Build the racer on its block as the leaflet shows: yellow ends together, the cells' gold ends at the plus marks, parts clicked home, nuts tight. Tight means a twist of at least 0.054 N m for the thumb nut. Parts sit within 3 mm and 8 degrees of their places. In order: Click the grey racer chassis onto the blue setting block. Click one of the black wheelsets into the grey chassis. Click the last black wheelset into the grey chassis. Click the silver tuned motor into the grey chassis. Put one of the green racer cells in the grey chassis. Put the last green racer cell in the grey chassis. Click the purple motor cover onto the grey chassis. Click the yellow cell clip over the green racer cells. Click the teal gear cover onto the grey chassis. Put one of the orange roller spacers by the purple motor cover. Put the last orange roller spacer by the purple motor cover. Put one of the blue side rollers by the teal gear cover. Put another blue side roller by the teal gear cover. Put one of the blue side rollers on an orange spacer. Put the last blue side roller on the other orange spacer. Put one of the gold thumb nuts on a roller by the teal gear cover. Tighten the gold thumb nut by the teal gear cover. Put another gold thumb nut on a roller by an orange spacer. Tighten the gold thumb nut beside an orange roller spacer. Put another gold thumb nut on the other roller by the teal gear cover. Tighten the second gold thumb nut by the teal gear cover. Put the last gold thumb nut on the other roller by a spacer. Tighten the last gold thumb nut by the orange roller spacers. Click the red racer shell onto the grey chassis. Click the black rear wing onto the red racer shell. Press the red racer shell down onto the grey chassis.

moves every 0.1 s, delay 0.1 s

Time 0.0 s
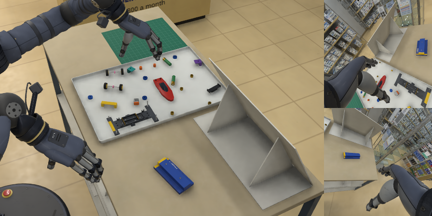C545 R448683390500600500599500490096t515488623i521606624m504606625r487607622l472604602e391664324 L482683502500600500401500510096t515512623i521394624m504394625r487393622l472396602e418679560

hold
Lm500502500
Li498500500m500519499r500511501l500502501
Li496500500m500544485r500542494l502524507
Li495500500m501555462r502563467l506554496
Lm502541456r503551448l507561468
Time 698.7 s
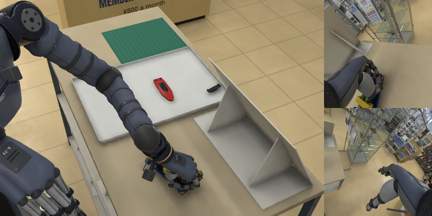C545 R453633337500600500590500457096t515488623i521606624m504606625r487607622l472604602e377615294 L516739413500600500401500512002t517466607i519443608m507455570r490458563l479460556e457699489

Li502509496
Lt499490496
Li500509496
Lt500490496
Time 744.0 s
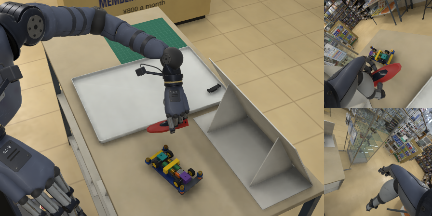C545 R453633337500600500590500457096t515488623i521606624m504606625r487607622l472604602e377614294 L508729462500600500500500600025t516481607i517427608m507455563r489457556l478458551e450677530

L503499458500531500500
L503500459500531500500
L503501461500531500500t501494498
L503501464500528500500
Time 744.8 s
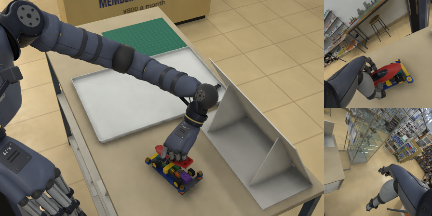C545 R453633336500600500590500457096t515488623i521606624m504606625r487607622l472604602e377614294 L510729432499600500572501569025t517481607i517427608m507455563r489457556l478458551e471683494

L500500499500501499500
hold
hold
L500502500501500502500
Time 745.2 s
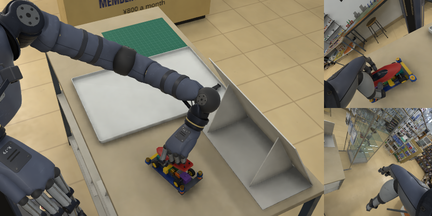C545 R453633337500600500590500457096t515488623i521606624m504606625r487607622l472604602e377614294 L511729431500600500574500568025t517481607i517427608m507455563r489457556l478458551e471683494

L500503499503500504500
L500504499505500504500
L500505500505501504500
L499506500505501505500
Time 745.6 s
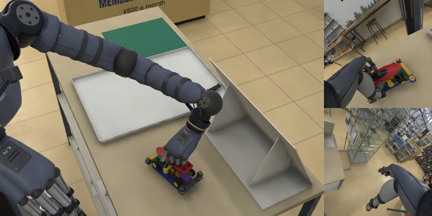C545 R453633337500600500590500457096t515488623i521606624m504606625r487607622l472604602e377614294 L510731431495600505574500567025t517481607i517427608m507455563r489457556l478458551e473682490

L499505499505501505500
L500507499505500504500t499494498i501506499
L500510500504500504500
L500510500503500502500
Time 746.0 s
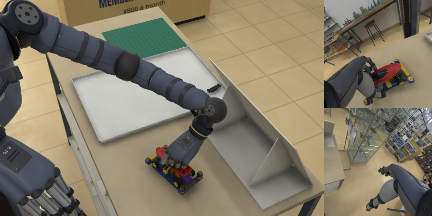C545 R453633337500600500590500457096t515488623i521606624m504606625r487607622l472604602e377614294 L510734431488599512574501567025t517481607i517427608m507455563r489457556l478458551e474681484

L499509500
L499508500500500500500
L500507500
L500505500
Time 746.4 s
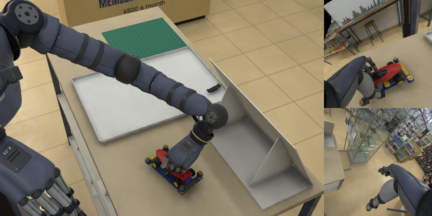C545 R453633337500600500590500457096t515488623i521606624m504606625r487607622l472604602e377614294 L510737431487598514574501567025t516481607i517427608m507455563r489457556l478458551e474682482

hold
hold
L499503500
L499501500
L500500500500499500500
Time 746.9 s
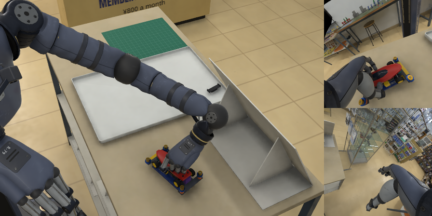C545 R453633337500600500590500457096t515488623i521606624m504606625r487607622l472604602e377614294 L510737431487598513575501567025t516480606i517427608m507455563r489457556l478458551e474682482

L500501501500498500500
L500503501
L500505500
L500505500
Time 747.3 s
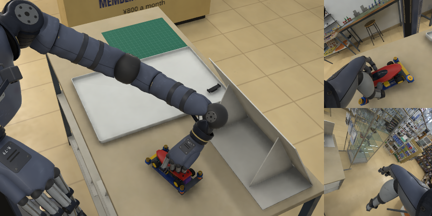C545 R453633337500600500590500457096t515488623i521606624m504606625r487607622l472604602e377614294 L510737432487598513573501568025t516480606i517427608m507455563r489457556l478458551e474682483

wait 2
L500502500
L500500500
L500502500
L499505500
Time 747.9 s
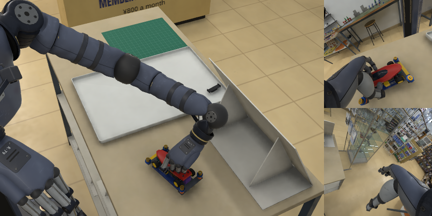C545 R453633337500600500590500457096t515488623i521606624m504606625r487607622l472604602e377614294 L510737432487598513573501568025t516480606i517427608m507455563r489457556l478458551e474682483

L499505500
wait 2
L500503500
L500501500
L500501501501499500500
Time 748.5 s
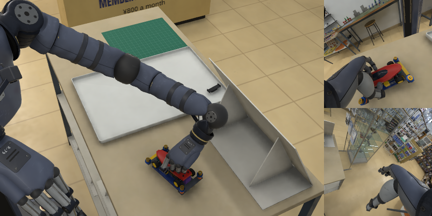C545 R453633337500600500590500457096t515488623i521606624m504606625r487607622l472604602e377614294 L510737432487598513573501568025t516480606i517427608m507455563r489457556l478458551e474682483

hold
L500503501
L500505501500499500500
hold
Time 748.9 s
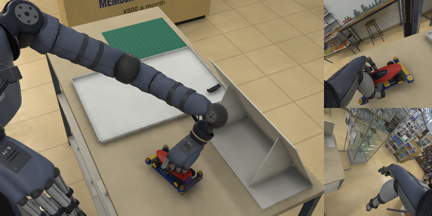C545 R453633337500600500590500457096t515488623i521606624m504606625r487607622l472604602e377614294 L510737432487598513573500569025t516480606i517426608m507455563r489457556l478458551e474682483

Lt502495499i500507498
hold
hold
L500502500
